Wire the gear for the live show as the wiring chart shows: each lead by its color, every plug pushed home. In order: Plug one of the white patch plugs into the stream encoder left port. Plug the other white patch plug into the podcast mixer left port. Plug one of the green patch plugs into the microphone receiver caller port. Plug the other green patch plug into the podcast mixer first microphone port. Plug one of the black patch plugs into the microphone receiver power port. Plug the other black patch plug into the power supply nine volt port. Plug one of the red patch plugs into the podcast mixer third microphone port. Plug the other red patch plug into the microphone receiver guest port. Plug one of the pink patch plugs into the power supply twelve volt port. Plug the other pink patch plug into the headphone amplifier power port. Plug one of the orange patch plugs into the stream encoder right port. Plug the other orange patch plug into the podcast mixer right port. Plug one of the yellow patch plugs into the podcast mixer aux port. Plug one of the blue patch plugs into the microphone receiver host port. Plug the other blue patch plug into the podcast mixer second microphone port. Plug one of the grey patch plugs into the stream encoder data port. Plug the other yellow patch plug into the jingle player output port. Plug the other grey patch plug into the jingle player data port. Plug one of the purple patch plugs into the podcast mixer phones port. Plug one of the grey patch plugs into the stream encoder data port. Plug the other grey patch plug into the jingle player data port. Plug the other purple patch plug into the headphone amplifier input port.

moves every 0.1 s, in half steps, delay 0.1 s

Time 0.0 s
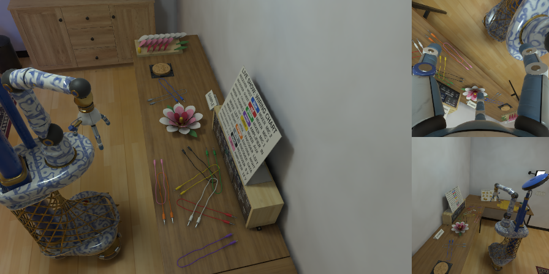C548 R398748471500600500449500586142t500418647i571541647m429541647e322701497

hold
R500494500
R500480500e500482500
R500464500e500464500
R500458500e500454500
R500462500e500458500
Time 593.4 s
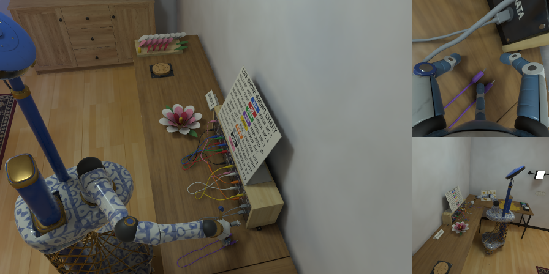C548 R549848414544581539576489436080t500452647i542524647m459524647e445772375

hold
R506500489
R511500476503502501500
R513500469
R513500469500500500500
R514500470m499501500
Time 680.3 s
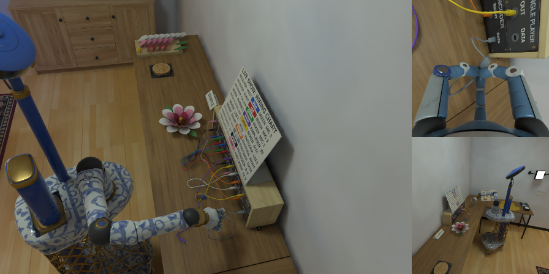C548 R538821415556574537578468447000t500490633i504502631m492505633e428756367

R533504527506536493500t500510493i488494491m514492489
R534504534506534493500i488493490m514491488
R533504538506532493500e552424563
R531504539507532495500m515491488e546472542
R534506540505528496500e539524514
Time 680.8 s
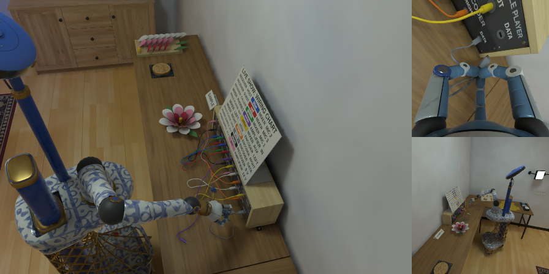C548 R548823423569569520555468423000t500490633i504502632m492505633e439740379

R540506538504524494500e538552503
R537504532502516495500e533544506
R531504526e529526512
R517504515i488494491m513492489
Rt500508494i491495493m511494491
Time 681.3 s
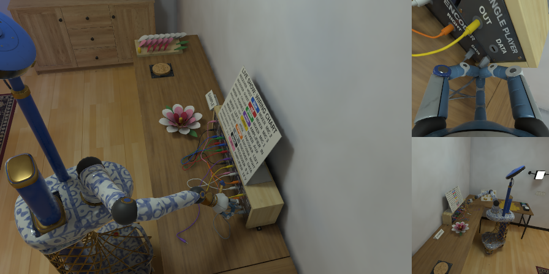C548 R555824430572567515547468418000t500490633i504502632m492505633e447748381

hold
R500498500
hold
hold
hold
R501500502500498496500
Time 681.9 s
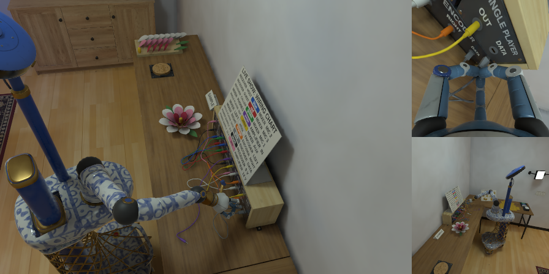C548 R555824430572567515547468418000t500490633i504502632m492505634e447748381

R502498504500496489500
R500496504501496487500
R500496504501496487500
R502496504501496487500
R502496504501496487500
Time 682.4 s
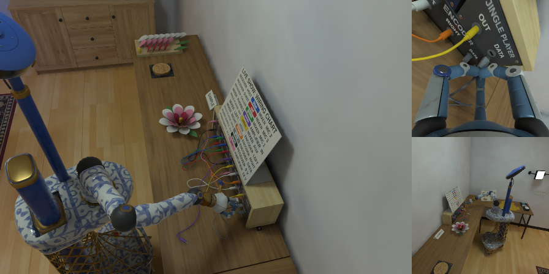C548 R556823431579559518546463419000t500490633i504502632m492505634e444756376

R500496504503496486500
R500496504503496486500
R503498501501498491500t500509494i490495492m512493490
R504500500500500496500t500508494i491495493m511493491
R504504500
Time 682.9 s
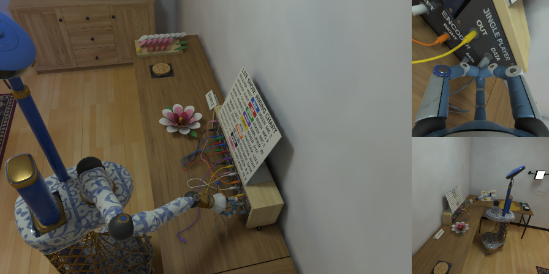C548 R556822432583552520544460420000t500490633i504502632m492505634e442764373

R504504498
R504504498
R504502498
R506502498
R506502498
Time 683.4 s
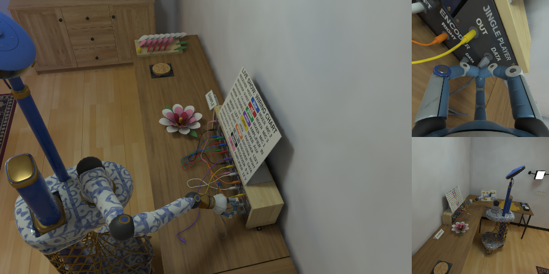C548 R558823431583552520544460420000t500490633i504502632m492505634e442765373

R504504498
R504504498
R504502498
R504502500
R504502498
